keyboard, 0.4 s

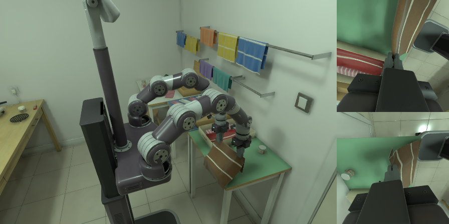R 353 782 828, 3 100 -3, -90 1 -44, 2. L 275 794 981, 2 100 -4, -90 0 -44, 8. Base. Camera 927, -3 50 86, 100 6 0

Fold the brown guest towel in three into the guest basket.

R> a6 r44 s1 k1 q7 l1 L> a25 r43 s12 k2 q7 l1 x2
